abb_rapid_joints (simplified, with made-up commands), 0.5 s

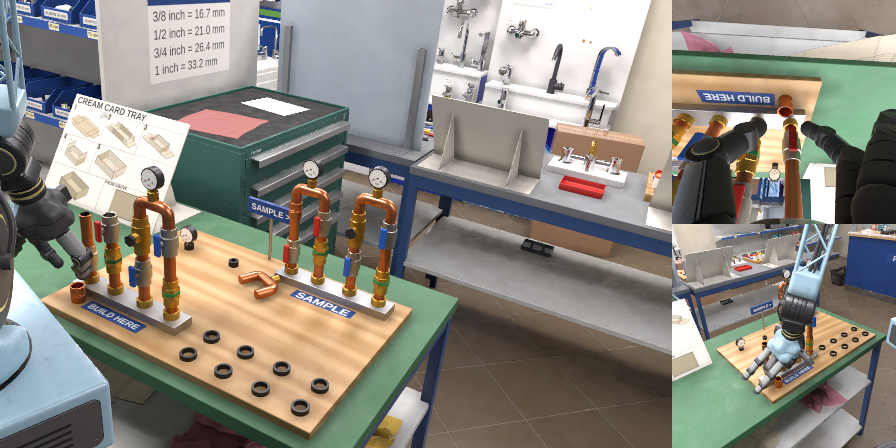R joints -62 38 5 127 -83 17 38, 353 491 111, 32 10 -94, -30 95 0, 45, tips 0 -35 175, 30 122 159, 0 33 178, -30 125 157. Torso joints 594. Base. Camera -1 -558 718, 65 63 -42, 72 -69 9
MoveAbsJ [-61.8,37.7,5.0,126.7,-83.3,17.4,38.5], v10, fine, tool0;
g_MoveTo 45.2;
Set_thumb [0.0,-35.3,175.4];
Set_index [30.3,122.2,159.3];
Set_middle [0.0,33.1,177.6];
Set_ring [-30.3,124.7,156.9];
Set_torso [594.1];
Set_base [0.0,0.0,0.0];

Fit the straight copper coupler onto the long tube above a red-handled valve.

MoveAbsJ [-63.2,40.9,2.6,125.6,-91.7,16.0,47.0], v60, fine, tool0;
g_MoveTo 45.3;
Set_thumb [0.0,-35.5,175.3];
Set_index [30.3,126.0,155.4];
Set_middle [0.0,33.2,177.6];
Set_ring [-30.3,124.6,157.0];
Set_base [0.2,0.0,0.0];
